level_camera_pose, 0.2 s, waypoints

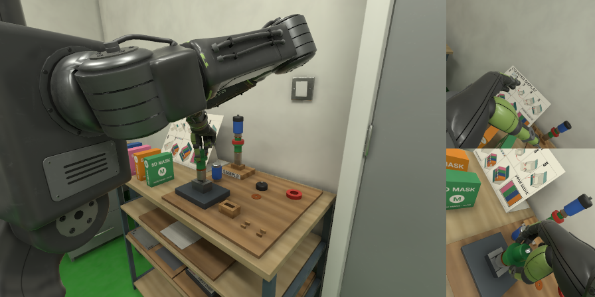R -84 245 728, 0 100 0, 16 0 99, 42, tips 15 18 124, 24 75 125, 6 75 125, -10 40 64, -21 39 57. L -445 -7 844, 95 25 18, 17 3 -98, 96, tips 15 12 123, 21 -106 124, 4 -106 125, -13 -107 122, -28 -104 102. Base. Camera 1213, 0 29 96, 100 1 0
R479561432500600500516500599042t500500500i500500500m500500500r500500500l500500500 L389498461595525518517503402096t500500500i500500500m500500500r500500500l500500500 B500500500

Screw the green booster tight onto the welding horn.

R479561432500600501560499580027t503528493i498485497m500485496r500500497l501501497 L389498461595525517517503401096
